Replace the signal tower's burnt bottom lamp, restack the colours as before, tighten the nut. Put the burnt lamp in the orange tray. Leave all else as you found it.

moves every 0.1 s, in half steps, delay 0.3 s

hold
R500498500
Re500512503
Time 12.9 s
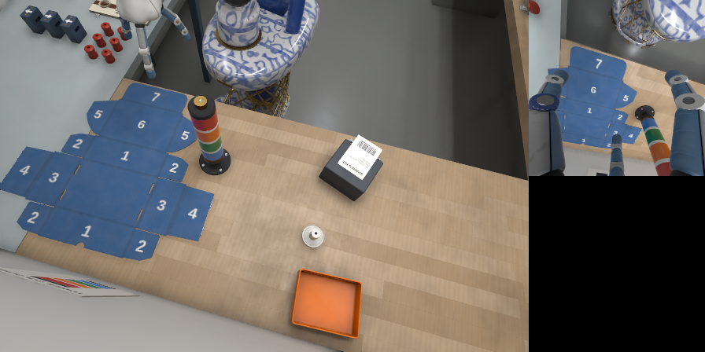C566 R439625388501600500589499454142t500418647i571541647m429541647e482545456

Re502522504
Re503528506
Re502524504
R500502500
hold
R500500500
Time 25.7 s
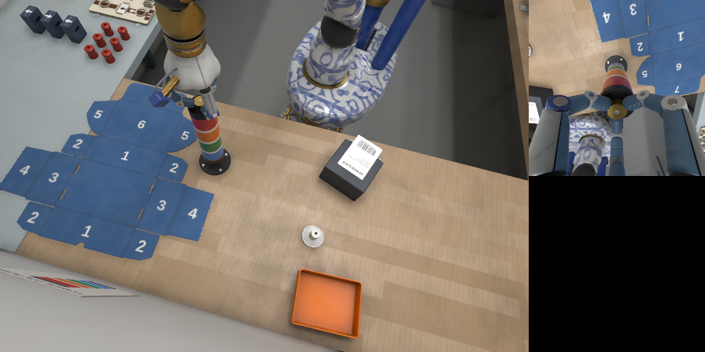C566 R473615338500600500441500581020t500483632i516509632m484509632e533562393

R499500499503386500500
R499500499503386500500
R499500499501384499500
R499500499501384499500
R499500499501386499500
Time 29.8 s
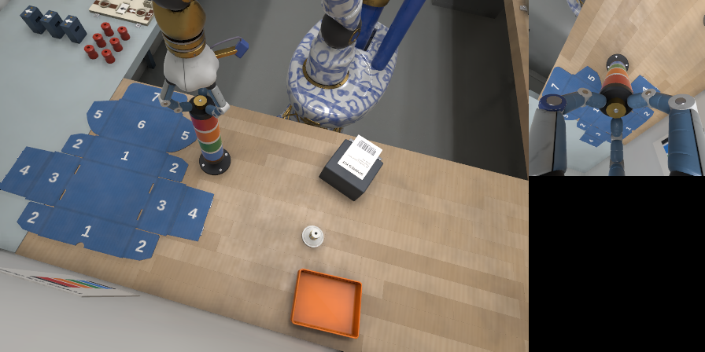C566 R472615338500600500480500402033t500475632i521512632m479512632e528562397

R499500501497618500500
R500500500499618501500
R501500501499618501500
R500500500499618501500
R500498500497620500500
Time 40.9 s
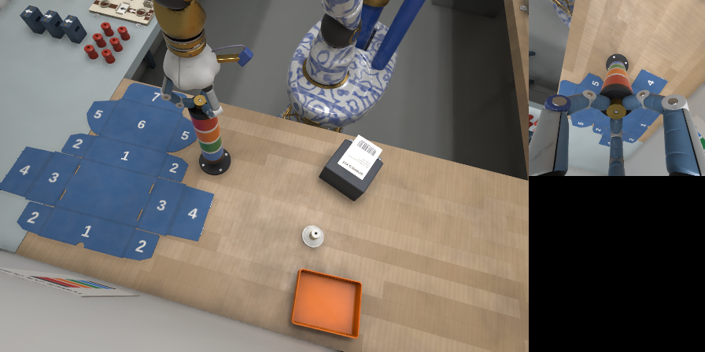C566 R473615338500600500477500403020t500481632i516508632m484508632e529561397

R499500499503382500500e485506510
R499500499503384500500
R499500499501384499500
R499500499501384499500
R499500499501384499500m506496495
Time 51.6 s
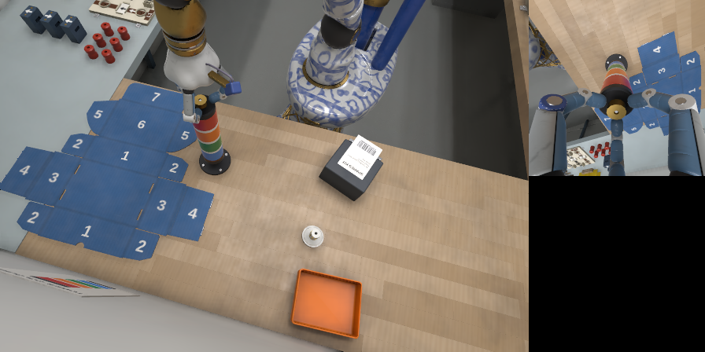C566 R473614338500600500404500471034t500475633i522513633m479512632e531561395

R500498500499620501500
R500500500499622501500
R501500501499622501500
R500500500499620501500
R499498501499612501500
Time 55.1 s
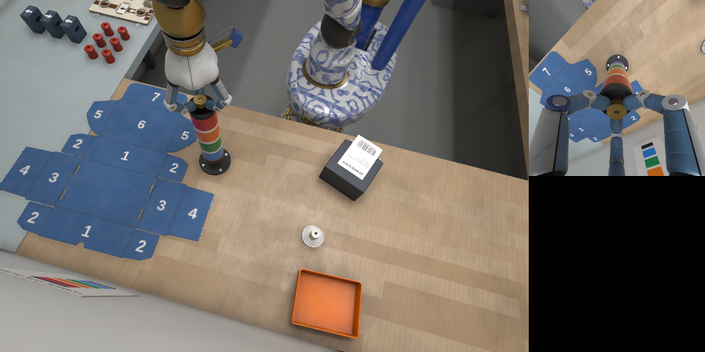C566 R473614338500600500526500403021t500481632i516509632m484509632e528562398

R500500497501380499500t500505497i491497495m507497496
R500500500501380499500e485502513
R500500500501382499500
R500498500500388500500
R501496499500430500500
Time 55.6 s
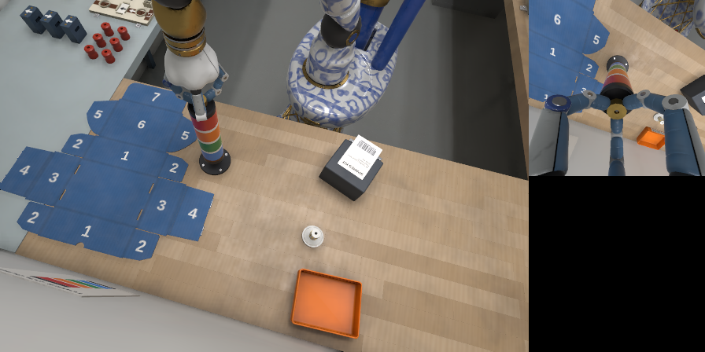C566 R473614338500600500598500479021t500481632i516509632m485509631e525562400

R500492500500474500500
hold
hold
hold
R501480499
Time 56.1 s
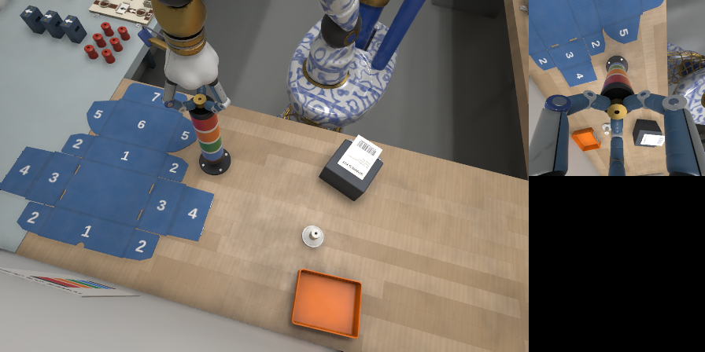C566 R473614338500600500586500552021t500481632i516509632m484509632e523562402

R504462501500502500500
R519462506500514500500
R536476514501530501500t500505497m506496497
R559498522501552501500
R573524527500572500500
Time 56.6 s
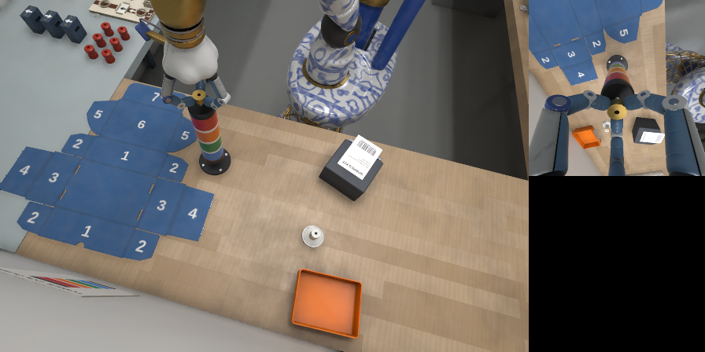C566 R473609338500600500586500551021t500481632i516509632m484509632e523562401

R570552527499582501500
R559574522500584500500
R544588517500584500500m507496496
R534594516500584500500
R532596513500584500500
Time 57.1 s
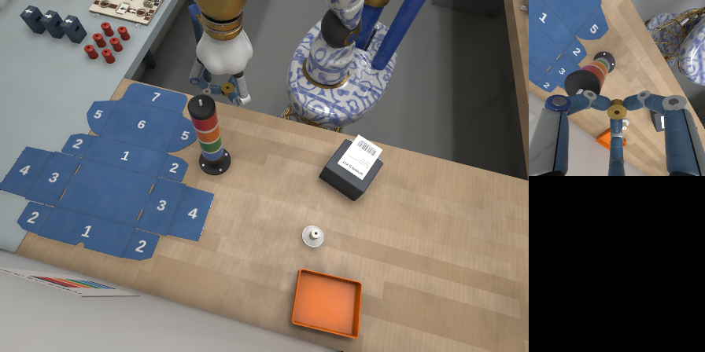C566 R488612344499600500600501503021t500482631i516510632m484509632e537555409

R526596510499584499500
R521596506499582499500
R517594508500580500500
R514594505500562500500
R511592505500542500500
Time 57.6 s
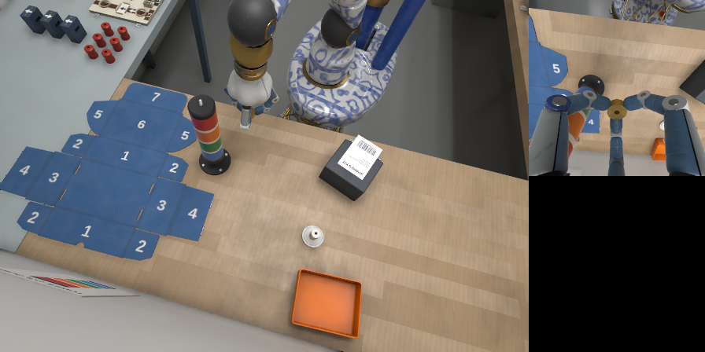C566 R498637348500600501573501432021t500482631i516510632m484508632e543553411

R509592503500522500500
R506588503
R504582501
R501572501
R500552500
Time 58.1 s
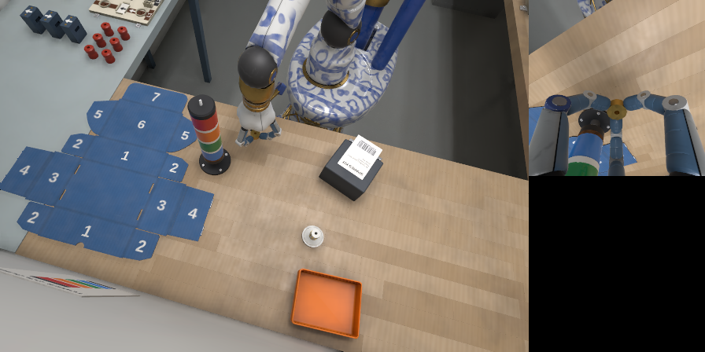C566 R501663349502600502532501405021t500482631i516510632m484508632e537555406

R500528500
R500512500
R501506501
hold
hold
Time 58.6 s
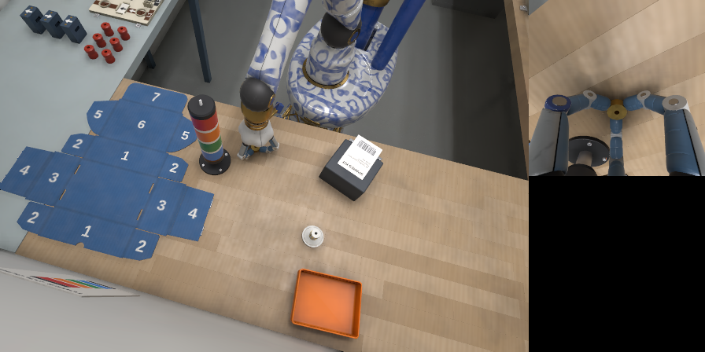C566 R502679349501600502532501405021t500481632i516509632m484508632e531560399

Rt500502498i496498498m504499498
Rt500500501i499500500m501500500
Rt500499500i501500500m499500500
Rt500498500i502501500m499501500
R500504500t500497500m498501500
Rt500497501i503502501m497502501
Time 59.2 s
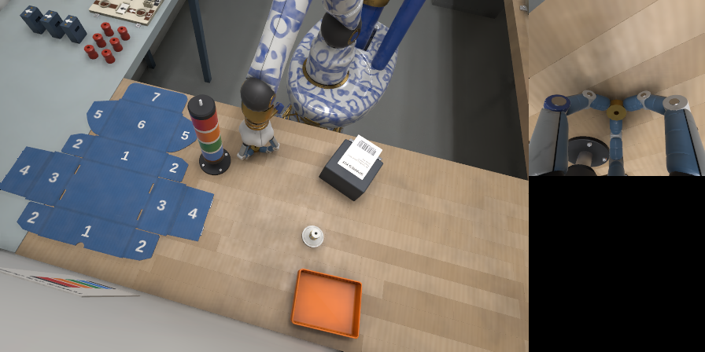C566 R502679349501600501532501405022t500481631i516510631m483508631e531560399

Rt500494501i506503502m494504502
Rt500493502i507504503m494505503
Rt500493502i507504503m494506503
Rt500495502i507504503m494505503
Rm494505503
Rt500498502i506503503m495504503
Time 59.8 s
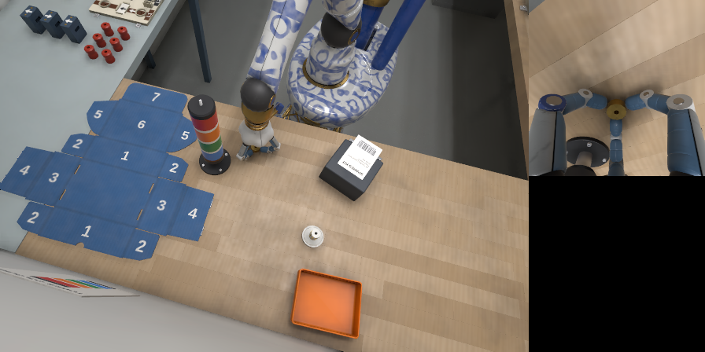C566 R502679349501600501532501405030t500475631i519511631m480510630e531560399

R500492500t500498502m495504504
R500470500t500500501i503502502m497502502
R500452500t500505498i495497498m504497498
R500446500t500509497i490494495m510494495
R499460499t500501500i498499500m502498500
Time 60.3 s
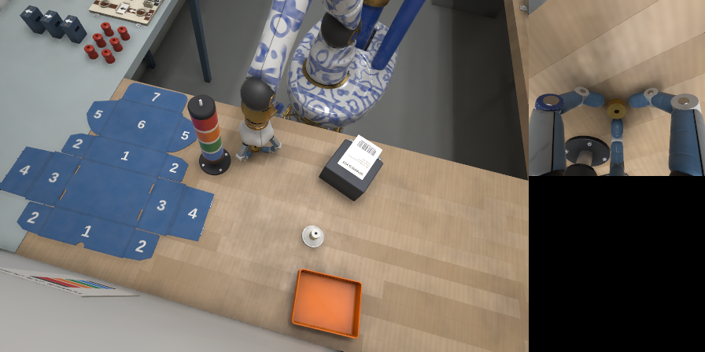C566 R502679349501600501532501405041t500471633i525514633m476515633e531559400

R500482500
R500496500i503502502
hold
hold
Rt500498502i502501502m498501502
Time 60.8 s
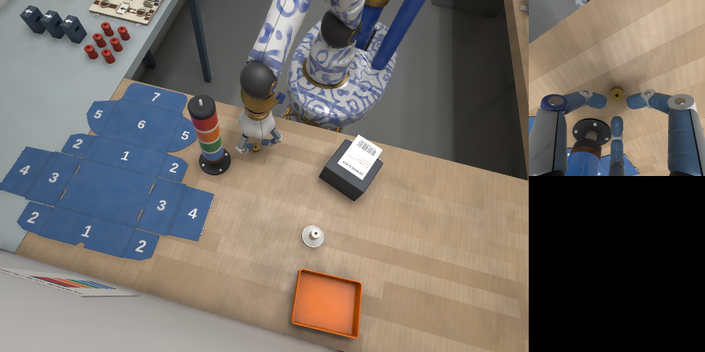C566 R502669349501600502532501405033t500475632i521512632m479512632e536556404

Rt500486510i512507510m488507510
Rt500467516i530517516m470517516
Rt500453511i539523512m461523512
Ri535520503m465520503
Rt500480498
Rt500490498i510506498m491506498
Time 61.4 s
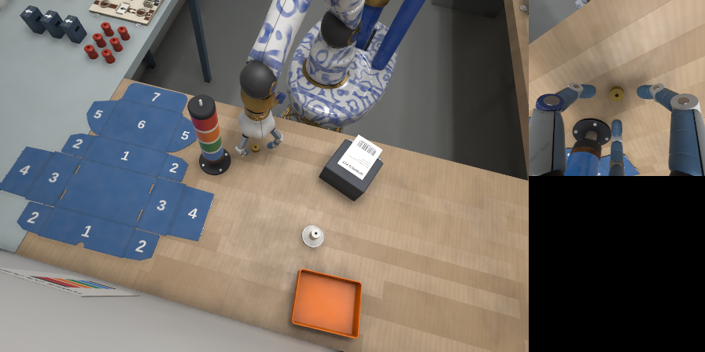C566 R502669349501600502532501405083t500450647i542524647m457524647e535557404

Ri504502499
Rm499501499
R501488501500502500500t500510500i495497500m504497500
R504464501500508500500t500513500i490494500m509494500
R509436503500518500500t500511500i490494500m509494500
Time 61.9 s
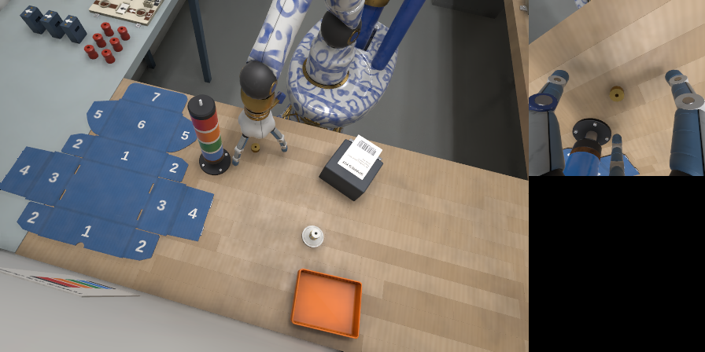C566 R502669349501600502532501405142t500418647i571541647m429541647e535557404

R511412505499526501500t500507499i491495499m509495499
R516396507499532501500t500506499i491495499m509495499
R516390507500534500500t500505500i490495500m509495500
R514390505501534499500t500505500i489494500m510494500
R514390505500534500500t500506500i489494500m511494500
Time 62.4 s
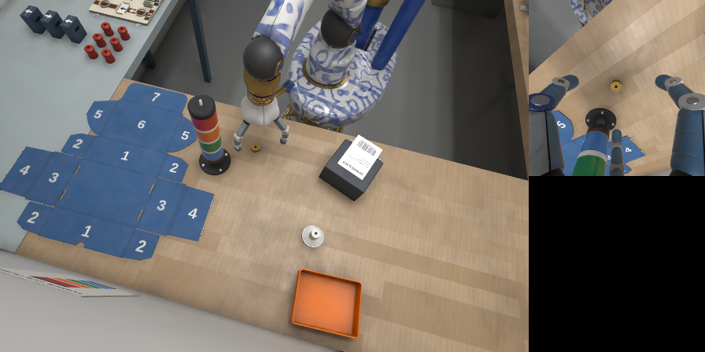C566 R504653350501600501518501402118t500433647i558533647m442533647e542553409

R514390505500534500500t500508500i491494500m510494500
R514390505500534500500t500508500i496497500m504498500
R509396503500534500500t500508500i497498500m504498500
R499404499500534500500t500508500
R477422492500534500500t500499500i495497499m505497499
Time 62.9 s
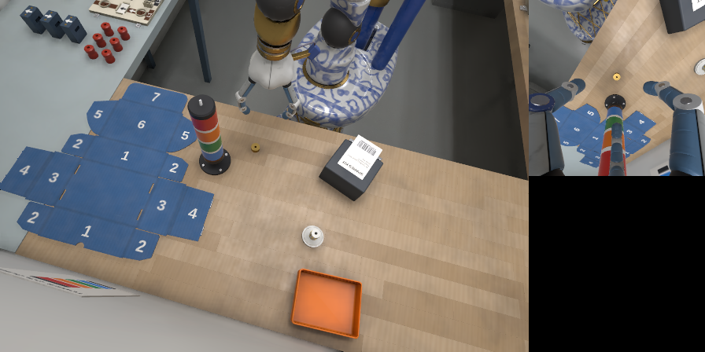C566 R508624351501600500487500401088t500443646i543525647m457525647e553550418

R448448482500534500500t500501500i499500500m501499500
R423474471501534499500t500503500i498499500m502499500
R405492463500534500500t500509499i493496499m507496499
R397502461500534500500t500501500i501500500m499500500
R395504460500534503500t500500501m497502500
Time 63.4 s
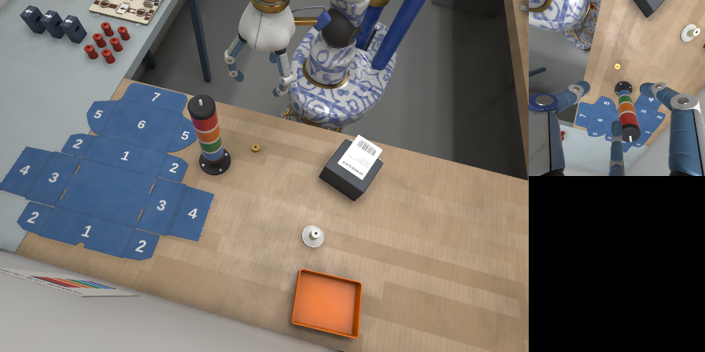C566 R502603349500600500457500410079t500449647i539523646m460523646e551551416

R407506465500530503500t500498501i505503501
R431504474500522503500
R457504484499514501500
R480502492
hold
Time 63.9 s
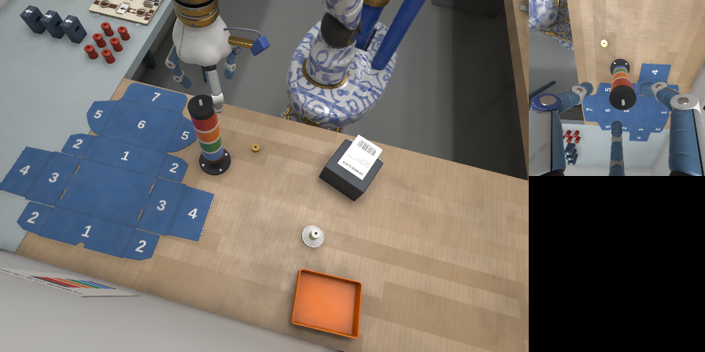C566 R477603340501600500433501426077t500453647i540523646m460523646e531559400

hold
hold
R499514501t500505500i496498500m504497501e496500507
R497528503e498498511
R497538503t500505499i496498500m504498500
R500540500t500506500i496497500m505498500
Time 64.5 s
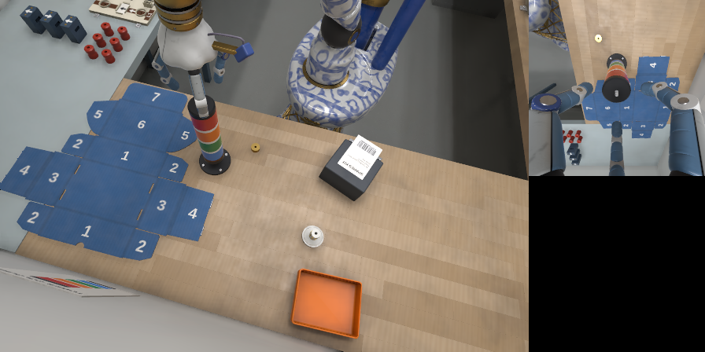C566 R473604338500600500430500428078t500453647i541523647m459524646e527563396

R500536500t500505500i496497500m505498500
R500528500t500505500i495497500m504497500
R500516500t500505500i495498500m504497500
Rt500505500i495498500m505497500
Rt500505500i495497500m505497500
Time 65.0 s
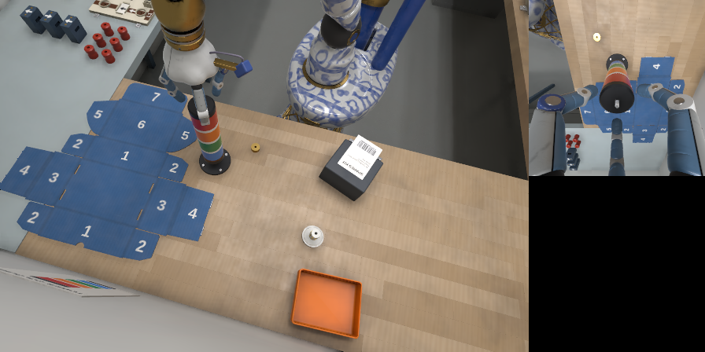C566 R473613338500600500430500428063t500461647i535520647m466520647e527562399

Rt500503500i495497500m505497500
Rt500503499i497498499m503498499
Rt500507498i492495497m508495497
R500496500t500511496i487492495m514492495
R500476500t500512496i485492494m515491494
R501456499i486492495
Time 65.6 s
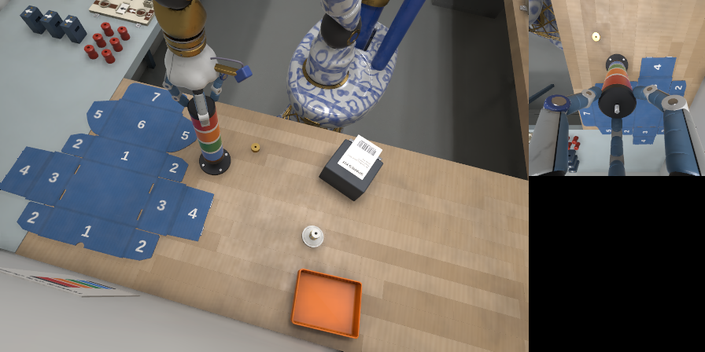C566 R473615338500600500430500429052t500467647i530517647m470517647e527561399

R504444496500498500500m514492495
R511444491500496500500
R523462481500494500500
R534488469501492499500
R545516458501490499500
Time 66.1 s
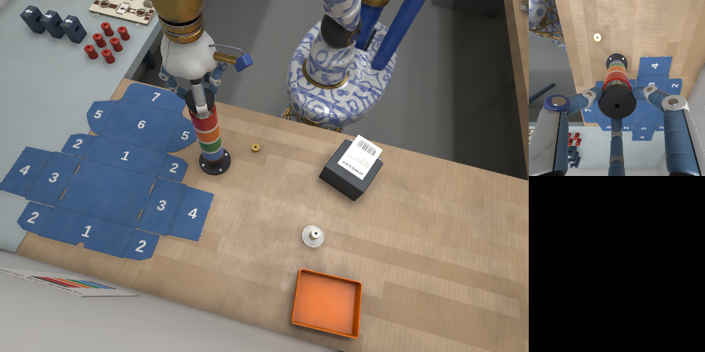C566 R473607338500600500430500428050t500468646i529517646m471516646e526562398

R552540453500490500500
R547568462499490501500
R534590469500490500500
R525602477500490500500
R522606479500490500500
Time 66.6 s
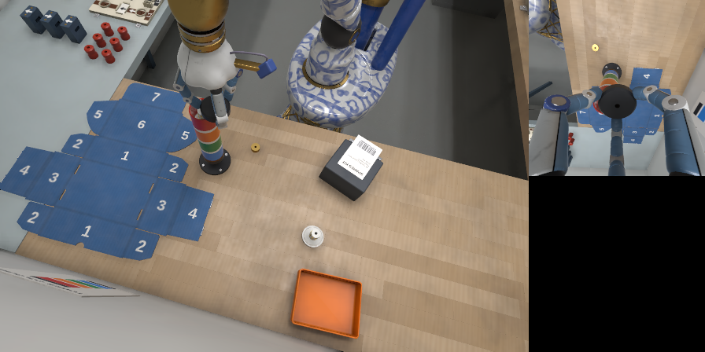C566 R483606329500600500436500423050t500468646i529517646m471516646e529563394

R522606482500490500500
R522604482499490499500
R522604482497488500500
R521606484499490501500
R518604484500492500500
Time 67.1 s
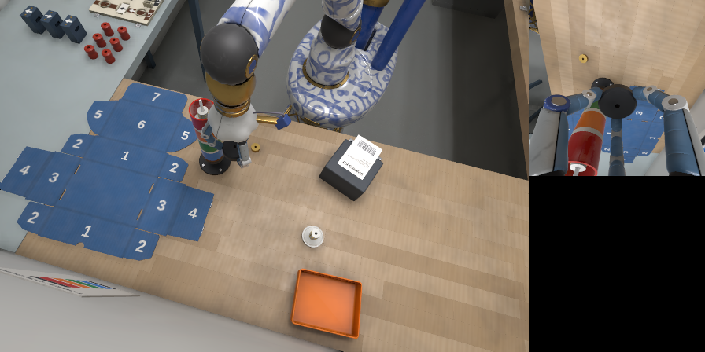C566 R490633323500600501443501418050t500468646i529517646m471516646e531562393

R514602485
R510594490
R507582496497498500500
R504556498
R500532500
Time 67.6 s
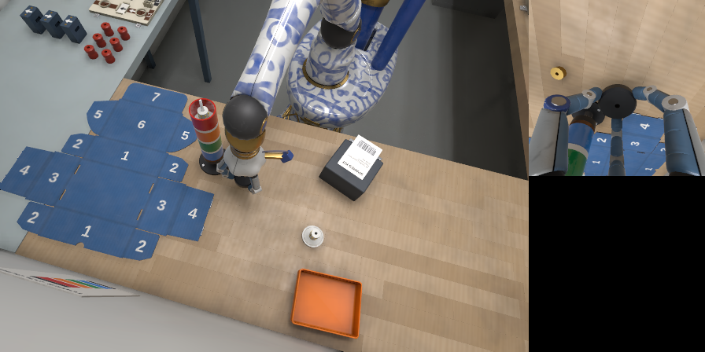C566 R496661319500600501449501414050t500468646i529517646m471516646e528567386

R500514500
hold
hold
hold
R500502500
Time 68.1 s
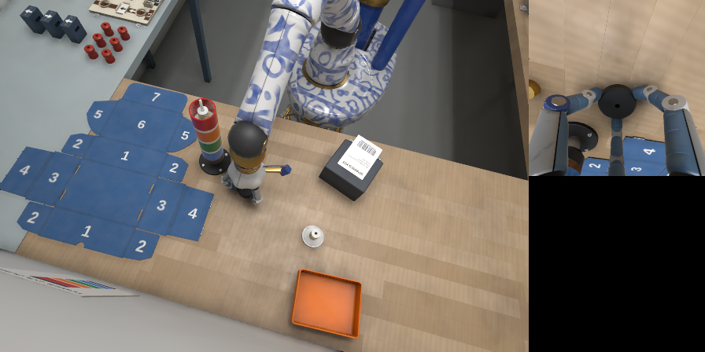C566 R497675318500600500450500413050t500468646i529517646m471516646e526571382

R500504500
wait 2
Rt500492500i507504501m493504501
hold
Rt500492500m493504501
Rt500492500i507504501m493505501
Rt500497500i507504501m493505501
Ri507504501m493505501
